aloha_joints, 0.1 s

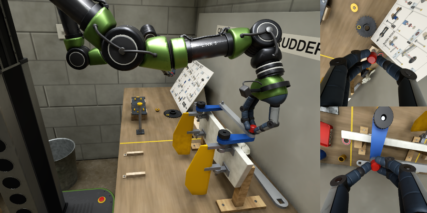R joints 5 42 59 -34 -88 -114, 709 -336 263, -4 5 -100, -26 96 6, 7, tips 0 -12 144, 12 11 146, -12 13 146. L joints -4 1 114 -25 -63 -142, 583 234 261, 32 0 -95, 82 51 27, 8, tips 0 12 145, 12 -15 146, -12 -11 146. Torso joints 777. Base. Camera 376 -754 539, 14 89 -43, 99 -14 3
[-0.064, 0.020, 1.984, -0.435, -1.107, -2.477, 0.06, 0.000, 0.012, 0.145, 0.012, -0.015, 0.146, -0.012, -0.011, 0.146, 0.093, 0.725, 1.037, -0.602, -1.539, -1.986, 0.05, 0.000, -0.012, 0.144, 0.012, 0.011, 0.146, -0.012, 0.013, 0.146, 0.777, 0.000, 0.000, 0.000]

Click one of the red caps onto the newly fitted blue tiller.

[-0.064, 0.020, 1.984, -0.435, -1.108, -2.478, 0.00, 0.000, -0.006, 0.136, 0.012, 0.004, 0.138, -0.012, 0.002, 0.140, 0.094, 0.721, 1.035, -0.601, -1.535, -1.983, 0.00, 0.000, 0.016, 0.127, 0.012, -0.009, 0.135, -0.012, -0.015, 0.131, 0.777, 0.000, 0.000, 0.000]
